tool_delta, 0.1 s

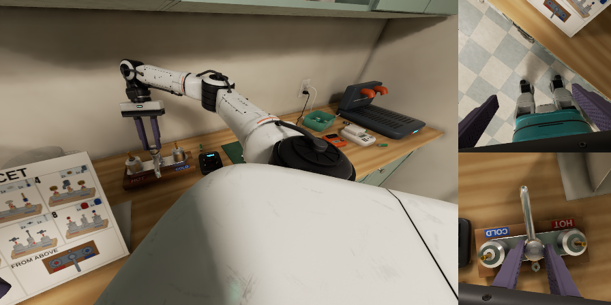R -295 357 470, 3 96 -28, -99 0 -11, 35. L -231 171 -38, 0 100 0, 32 0 95, 128. Base. Head -71 39. Camera 495, 0 63 77, 100 0 0

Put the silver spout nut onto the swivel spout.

R499500502500500500465 B500500500
